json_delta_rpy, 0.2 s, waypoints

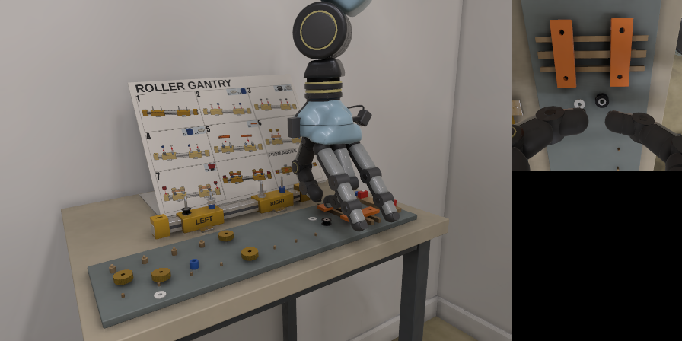R 617 -355 50, 0 0 -100, -59 81 0, 16, tips 0 -21 158, 30 124 157, 0 19 160, -30 124 157. Camera 618 261 272, 18 -95 -26, -98 -17 -5

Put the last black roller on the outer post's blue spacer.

{"arm": {"position": {"x": -7.0, "y": 4.3, "z": -10.6}, "rotation": {"roll": 0.3, "pitch": 0.4, "yaw": 0.1}, "thumb": {"thumb_x": 0.0, "thumb_y": -0.7, "thumb_z": 0.0}, "index": {"index_x": 0.0, "index_y": -0.5, "index_z": 0.6}, "middle": {"middle_x": 0.0, "middle_y": 0.1, "middle_z": -0.1}, "ring": {"ring_x": 0.0, "ring_y": -0.6, "ring_z": 0.3}}}
